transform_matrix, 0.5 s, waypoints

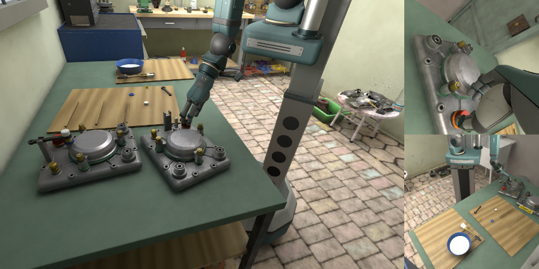R 174 441 885, 24 2 -97, -5 100 0, 40, tips 15 19 124, 21 75 125, 4 74 125. Base. Camera -133 946 1251, 38 -71 -59, -86 -50 6
matrix: -0.970 -0.048 0.238 0.174 -0.045 0.999 0.016 0.441 -0.238 0.005 -0.971 0.885; gripper: 0.040; thumb: 0.015 0.019 0.124; index: 0.021 0.075 0.125; middle: 0.004 0.074 0.125
base: 0.000 0.000 0.000

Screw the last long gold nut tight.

matrix: -0.940 -0.112 0.321 0.196 -0.106 0.994 0.036 0.436 -0.323 -0.001 -0.946 0.882; thumb: 0.015 0.020 0.124; index: 0.021 0.074 0.125
